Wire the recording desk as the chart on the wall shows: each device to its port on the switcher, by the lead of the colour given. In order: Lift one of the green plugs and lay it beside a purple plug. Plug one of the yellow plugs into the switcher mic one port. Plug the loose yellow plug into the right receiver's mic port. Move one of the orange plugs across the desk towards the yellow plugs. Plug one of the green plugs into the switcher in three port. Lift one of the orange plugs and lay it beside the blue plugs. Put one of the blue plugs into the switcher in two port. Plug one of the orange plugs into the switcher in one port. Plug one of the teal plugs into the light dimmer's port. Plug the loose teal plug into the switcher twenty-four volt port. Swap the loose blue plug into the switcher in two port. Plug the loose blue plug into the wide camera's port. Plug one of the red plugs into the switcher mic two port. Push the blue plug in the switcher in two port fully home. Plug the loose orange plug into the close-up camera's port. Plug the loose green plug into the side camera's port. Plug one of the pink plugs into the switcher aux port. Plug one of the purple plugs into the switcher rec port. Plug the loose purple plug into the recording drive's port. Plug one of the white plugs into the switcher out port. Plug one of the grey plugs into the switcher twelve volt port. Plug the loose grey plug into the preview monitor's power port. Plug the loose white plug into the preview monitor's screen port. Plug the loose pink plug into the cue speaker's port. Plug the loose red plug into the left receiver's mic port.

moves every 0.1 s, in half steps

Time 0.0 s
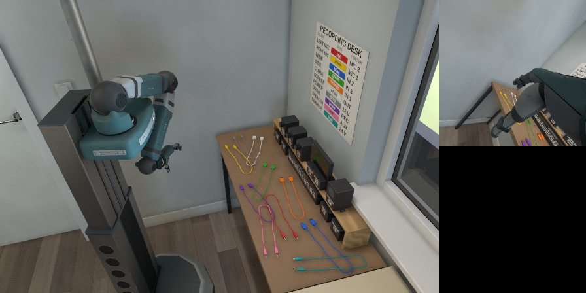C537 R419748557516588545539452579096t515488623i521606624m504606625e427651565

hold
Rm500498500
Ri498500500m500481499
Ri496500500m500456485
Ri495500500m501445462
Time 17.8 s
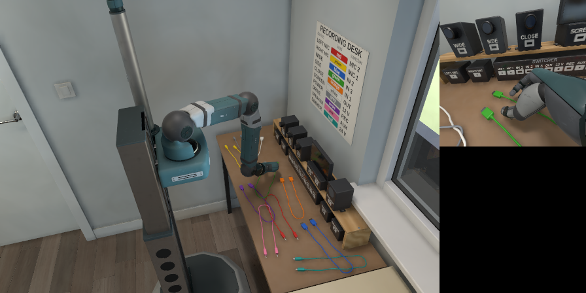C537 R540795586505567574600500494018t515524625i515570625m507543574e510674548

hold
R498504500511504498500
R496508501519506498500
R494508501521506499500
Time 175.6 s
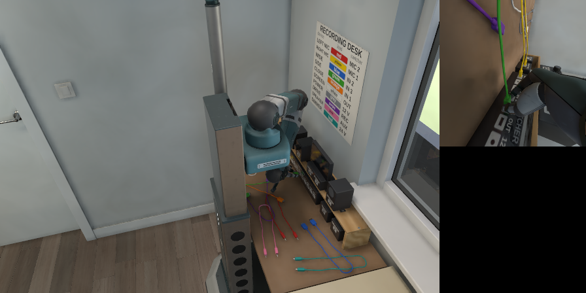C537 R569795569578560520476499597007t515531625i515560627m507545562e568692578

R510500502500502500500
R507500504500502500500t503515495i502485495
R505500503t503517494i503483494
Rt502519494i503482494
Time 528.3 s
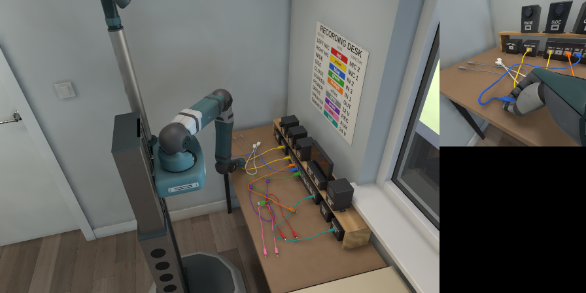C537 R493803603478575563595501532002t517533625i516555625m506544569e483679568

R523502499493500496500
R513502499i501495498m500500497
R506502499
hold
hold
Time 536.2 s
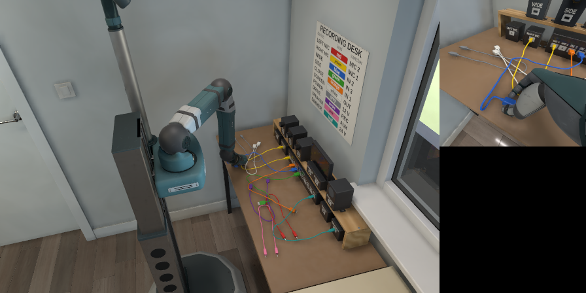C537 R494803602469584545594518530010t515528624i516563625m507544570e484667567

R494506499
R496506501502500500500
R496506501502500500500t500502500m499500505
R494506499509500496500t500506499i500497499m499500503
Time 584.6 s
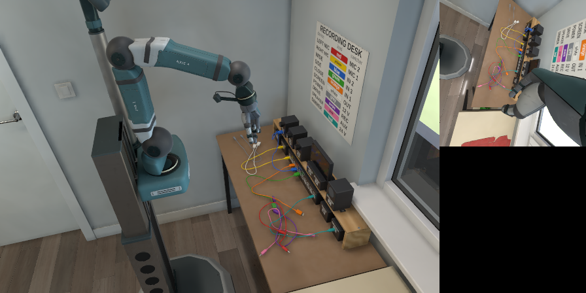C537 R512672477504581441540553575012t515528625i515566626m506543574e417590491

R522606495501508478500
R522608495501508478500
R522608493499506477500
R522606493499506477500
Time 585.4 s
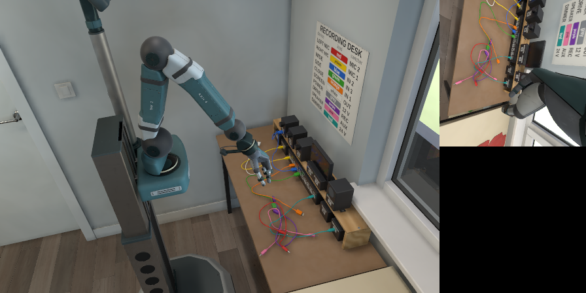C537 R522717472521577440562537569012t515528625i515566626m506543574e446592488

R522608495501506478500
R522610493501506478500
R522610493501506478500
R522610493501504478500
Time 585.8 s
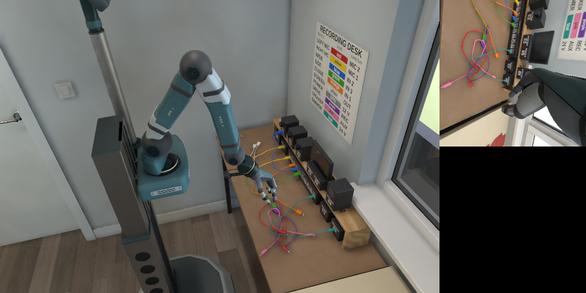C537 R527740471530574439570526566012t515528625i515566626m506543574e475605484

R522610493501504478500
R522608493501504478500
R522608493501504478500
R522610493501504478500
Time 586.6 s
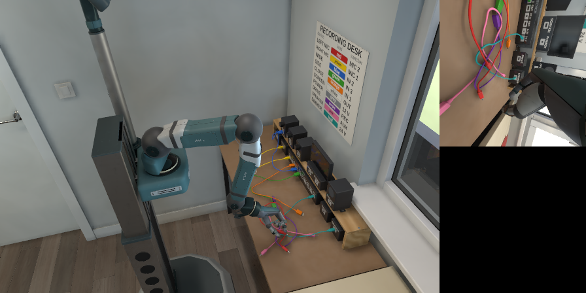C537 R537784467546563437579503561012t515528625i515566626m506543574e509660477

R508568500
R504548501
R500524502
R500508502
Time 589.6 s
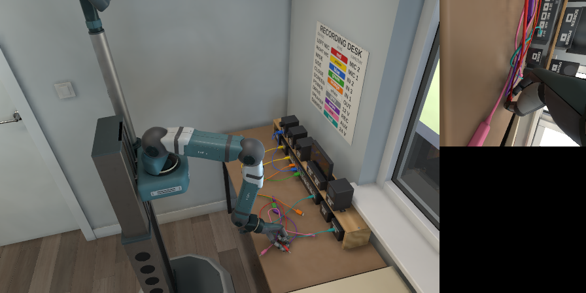C537 R541804463546562436581500559000t515537624i516558625m506544568e509681475

Rt503516494i502484494m500500497
R500496500
R500476502i503484494m500500497
R500452508500498500500
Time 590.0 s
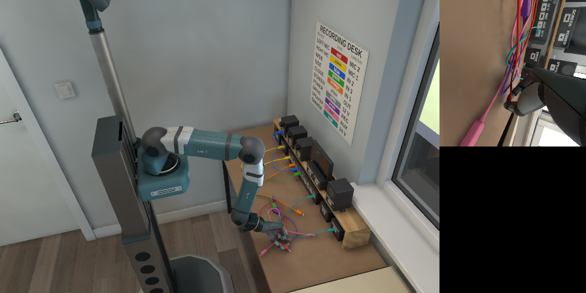C537 R541800464546562436581500559000t515537624i516559625m506544565e509679475

R498436518500496500500m500501497
R498428526500494500500
R497426530500492500500
R497426532500492500500
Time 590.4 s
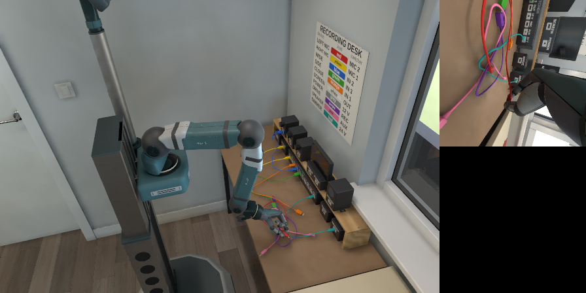C537 R540785470549562439578500563000t515537623i516559625m506545563e509664479

R499424533500492500500
R499424533500492500500
R499424531500492500500
R497422530498492500500
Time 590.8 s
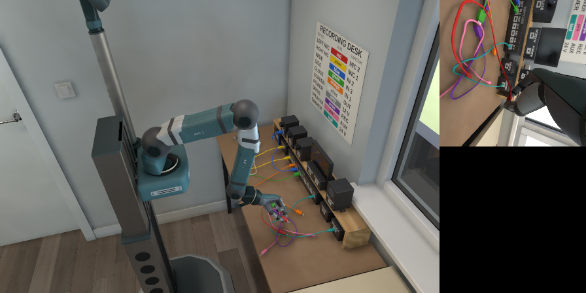C537 R540771476552562441574500567000t515537623i516559625m506545563e506648484

R497420530498490502500
R498420528497492505500
R499418524496492507500t504515495
R499416520496492509500
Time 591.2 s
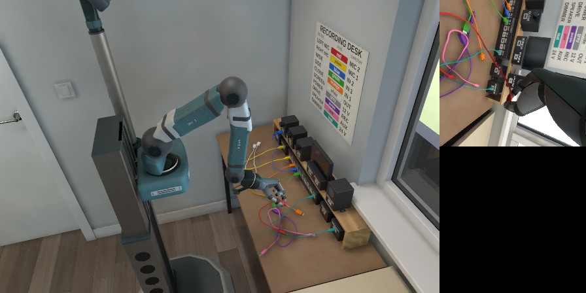C537 R539752482554563444569505572000t515537624i516559625m506545563e497628489

R500412518493490511500
R500410518493490513500
R499410514491490514500
R500408510490490516500
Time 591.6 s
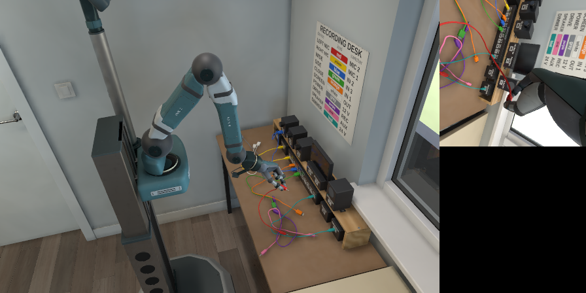C537 R539733486553564444562516577000t516537624i516559625m506545563e479608491

R500408508490490516500
R500408508490490518500
R500406508489488520500
R500406508489488520500
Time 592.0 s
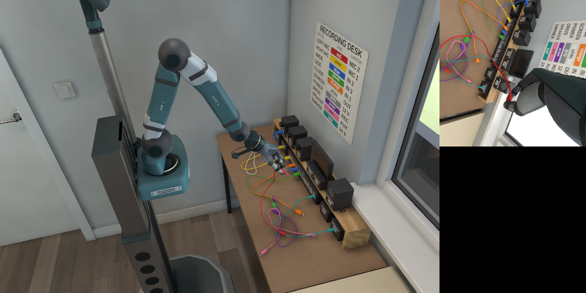C537 R539713488549566443553529580000t516537624i516559625m506545563e455594492

R501408506490488518500
R501408506490488518500
R503408507492488519500
R503406507492488519500
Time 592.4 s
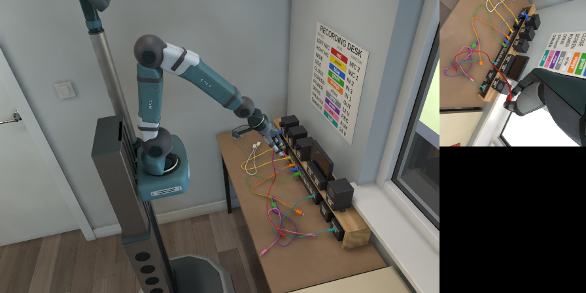C537 R538694489545569443541541582000t516537624i516559625m506545563e438590491

R503406507492486519500
R501408504491486521500
R501408504491486521500
R503408505492486519500
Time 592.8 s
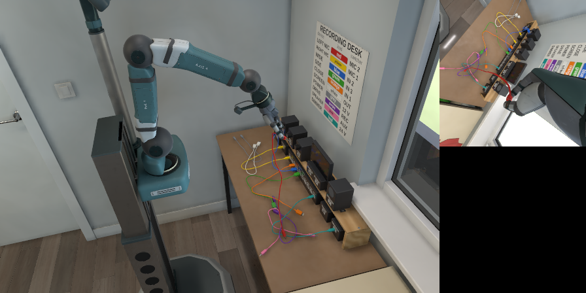C537 R538674491542571443525551582000t516537624i516559625m506545563e430589491

R503408505492486519500
R503408505494486519500
R503412505494486517500
R505418505494488517500
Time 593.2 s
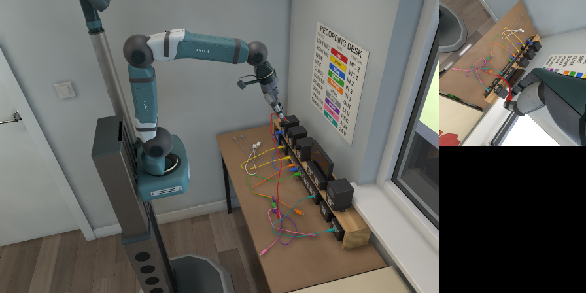C537 R537655493539573443510558581000t516537624i516559625m506545563e430589491

R503434503495490513500
R504454501496492509500
R502476498499496506500
R502492498
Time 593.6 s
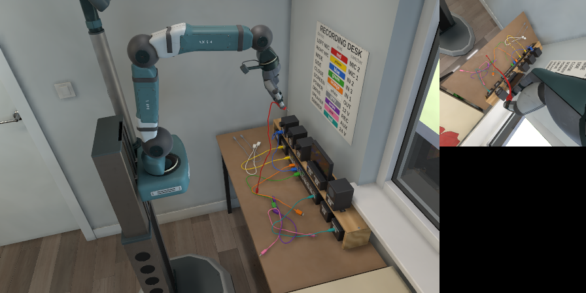C537 R538646493537574444502560580000t516537624i516559625m506545563e433589491

hold
hold
hold
hold
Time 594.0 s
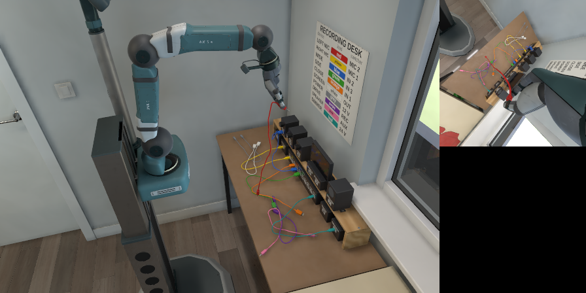C537 R538646493537574444503560580000t516537624i516559625m506545563e433589491

hold
hold
hold
hold
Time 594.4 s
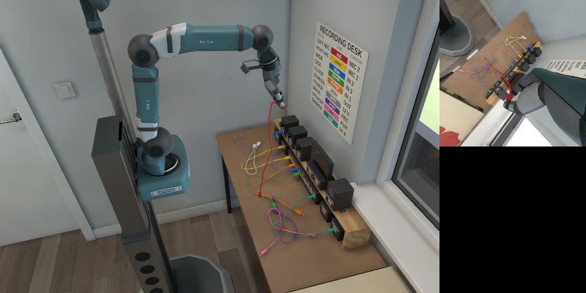C537 R538647493537574444503560580000t516537624i516559625m506545563e433589491

hold
hold
hold
hold
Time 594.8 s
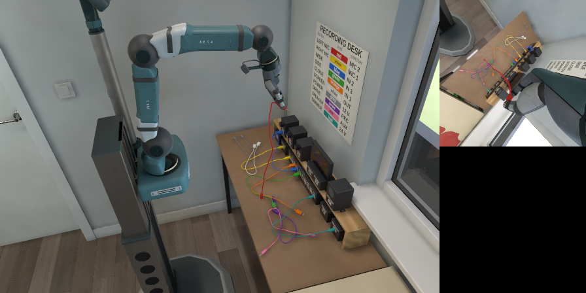C537 R538647493537574444503560580000t516537624i516559625m506545563e433589491

hold
hold
hold
hold
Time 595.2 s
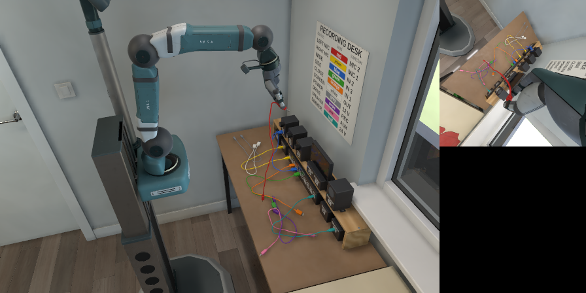C537 R538647493537574444503560580000t516537624i516559625m506545563e433589491

hold
hold
hold
hold
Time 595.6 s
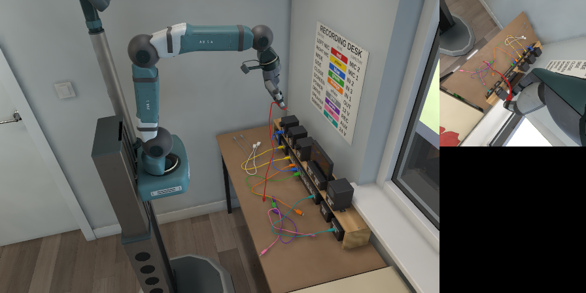C537 R538647493537574444503560580000t516537624i516559625m506545563e433589491

hold
hold
hold
hold
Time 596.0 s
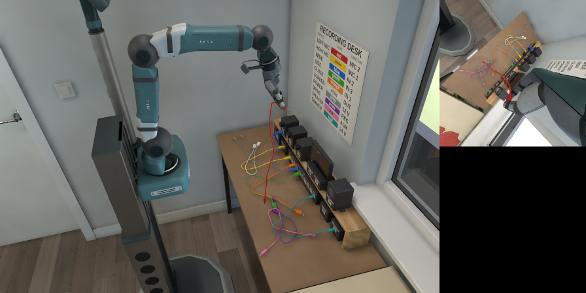C537 R538647493537574444503560580000t516537624i516559625m506545563e433589491

hold
hold
hold
hold
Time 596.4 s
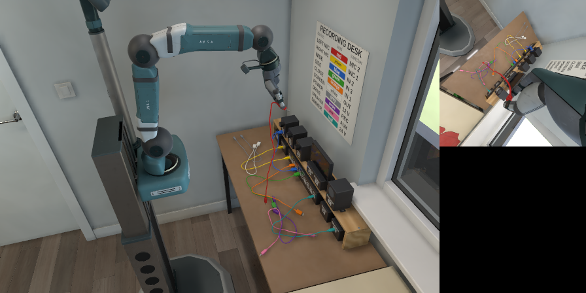C537 R538647493537574444503560580000t516537624i516559625m506545563e433589491

hold
hold
hold
hold
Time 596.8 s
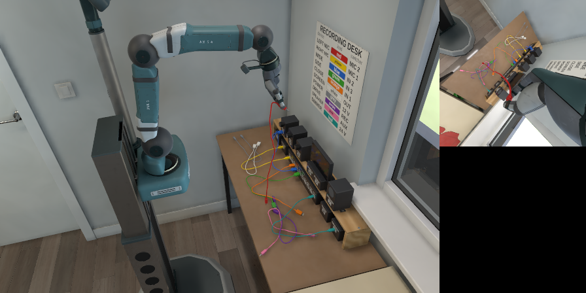C537 R538647493537574444503560580000t516537624i516559625m506545563e433589491

hold
hold
hold
hold
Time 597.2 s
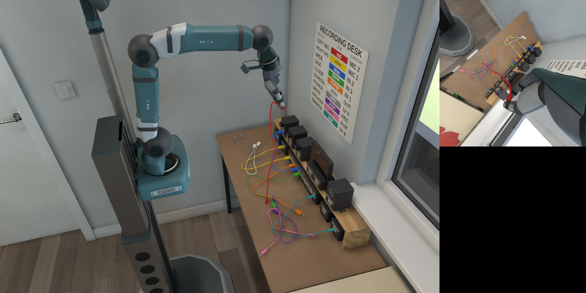C537 R538647493537574444503560580000t516537624i516559625m506545563e433589491

hold
hold
hold
hold
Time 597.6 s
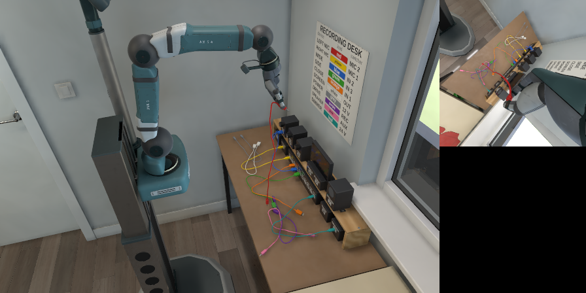C537 R538647493537574444503560580000t516537624i516559625m506545563e433589491

hold
hold
hold
hold
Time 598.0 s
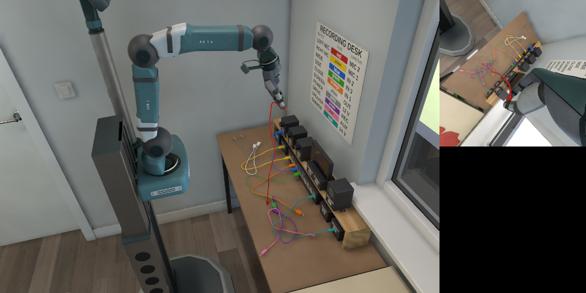C537 R538647493537574444503560580000t516537624i516559625m506545563e433589491

hold
hold
hold
hold
hold
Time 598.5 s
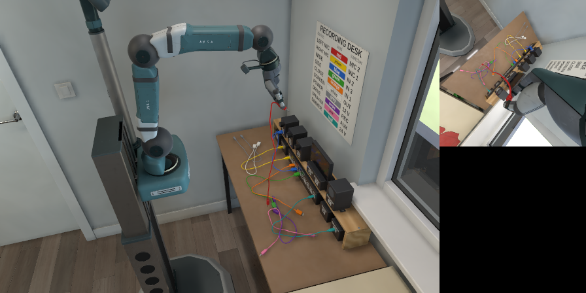C537 R538647493537574444503560580000t516537624i516559625m506545563e433589491

hold
hold
hold
hold
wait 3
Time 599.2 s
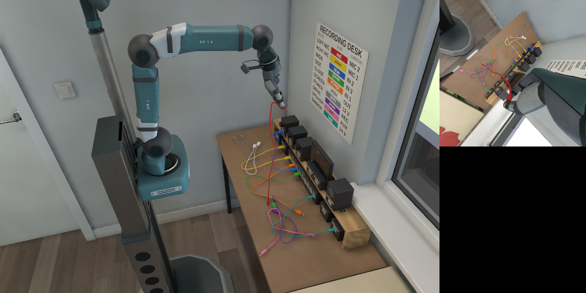C537 R538647493537574444503560580000t516537624i516559625m506545563e433589491

R492510519500494500500
R483522539500490500500
R477526554500486500500
R476528560500484500500
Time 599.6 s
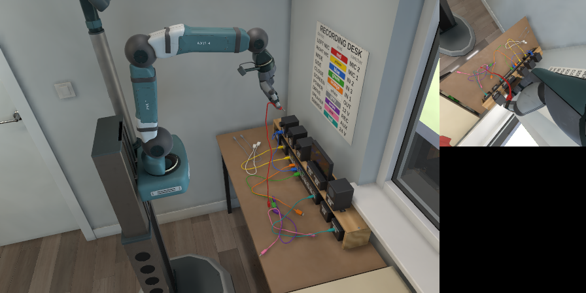C537 R535651501541574447496560580000t516537624i516559625m506545563e431589491

R476530560500484500500
R473532562500484500500
R474530562500482500500
R473530564500482500500
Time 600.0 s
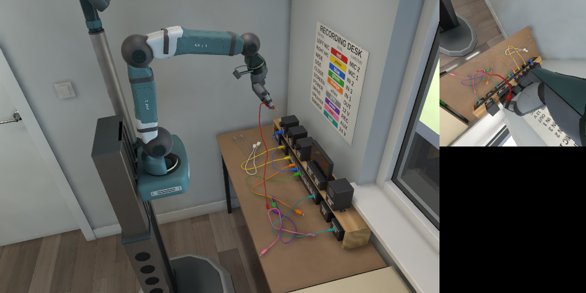C537 R530657513548574452486560579000t516537624i516559625m506545563e428589491

R473530564500482500500
R476530560500484500500
R480524553500486500500
R482518541500490500500
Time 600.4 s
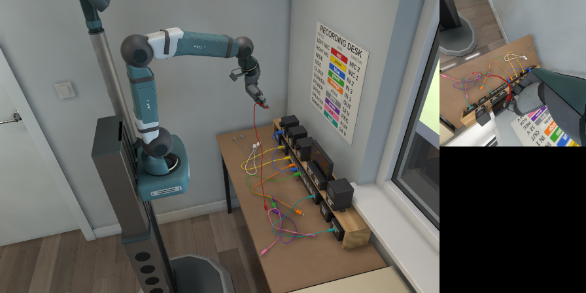C537 R526663524553574458478560577000t516537624i516559625m506545563e428589491

R488510524500494500500
hold
Rt502514495i502483493
R500500502
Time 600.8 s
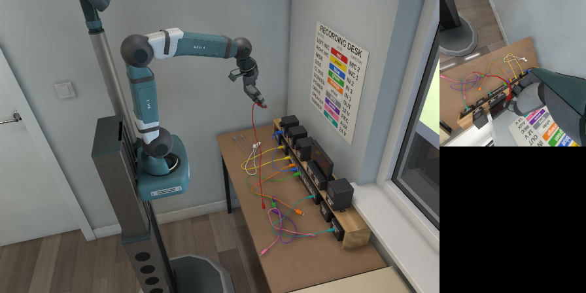C537 R525664526553574459476560576000t516537624i516559625m506545562e428589491

hold
hold
hold
hold
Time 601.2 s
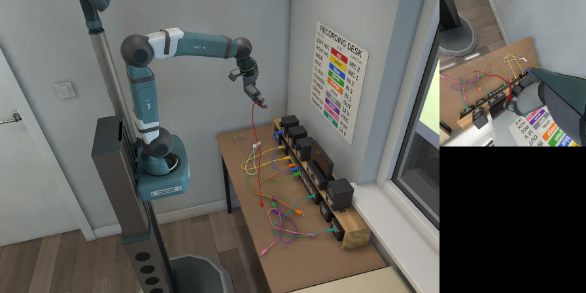C537 R525664526553574459476560577000t516537624i516559625m506545562e428589492

hold
R499518512500498500500
R499538522500494500500
R497550532500492500500
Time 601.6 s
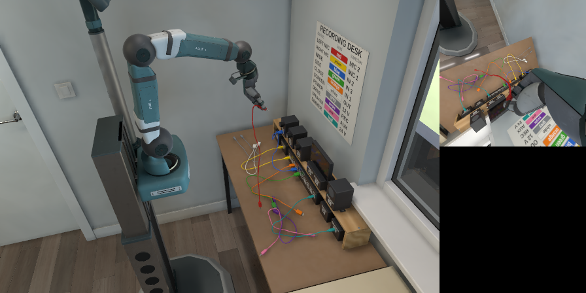C537 R525669529554574460474560576000t516537624i516559625m506545562e429589492

R493550539500490500500
R484548552500486500500
R477546563500484500500
R474542570500482500500
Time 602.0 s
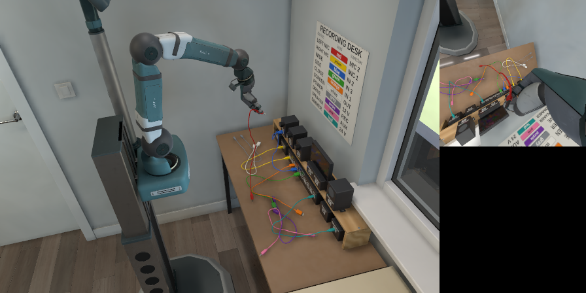C537 R522679540558574466467560573000t516537624i516559625m506545562e434590495

R473540574500480500500
R470544575500480500500
R466546574500480500500
R462550575500480500500
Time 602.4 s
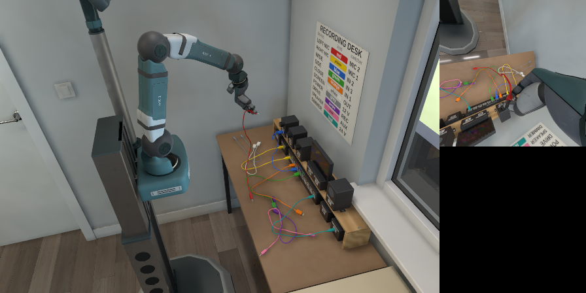C537 R516689555562574474456560567000t516537624i516559625m506545562e438591501

R460554575500480500500
R458560575502480498500
R457564572502480498500
R454568567502482498500
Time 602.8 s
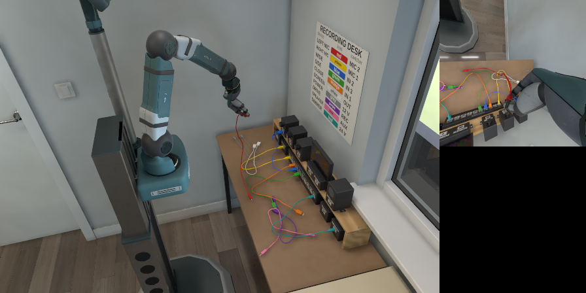C537 R509702570565574483448560561000t516537624i516559625m506545562e443593509

R455576561505484497500
R462586551510490494500
R469596538516496491500
R476602523523502489500
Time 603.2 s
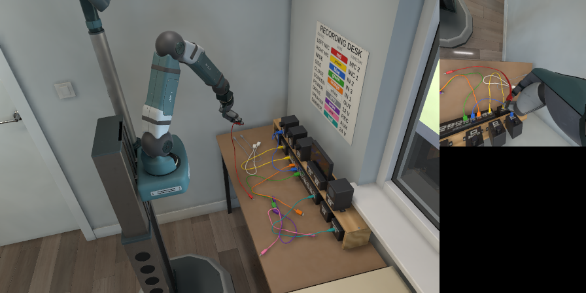C537 R502721580569572493447558562000t516537624i516559625m506545562e448598520

R483608511525506487500
R487610501530508486500t501514495i503482493
R490610498532508485500
R490610498532508485500
